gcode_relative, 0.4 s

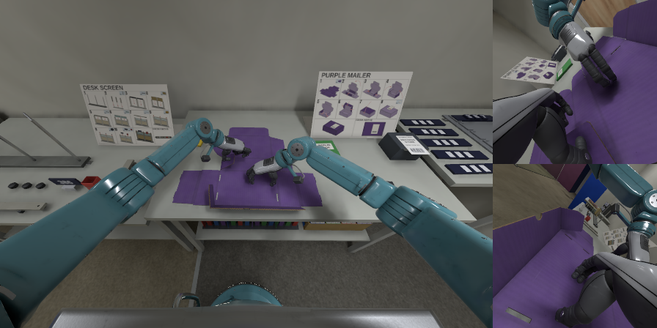R 513 -61 17, 1 1 -100, 18 98 1, 62, tips 15 8 124, 21 84 125, 4 85 125. L 620 42 36, 15 -4 -99, -23 97 -7, 30, tips 16 -16 107, 16 -78 108, 6 -44 74. Base. Head 0 50. Camera 149 1 560, 64 0 -76, 0 -100 0

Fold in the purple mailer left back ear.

T1 G91 G1 X0.0 Y0.0 Z0.0 A0.0 B0.0 C0.0 S46.6
T1 M100 (thumb) -0.1 1.1 0.1
T2 G91 G1 X-0.5 Y-13.1 Z-18.6 A0.0 B0.0 C0.0 S29.1
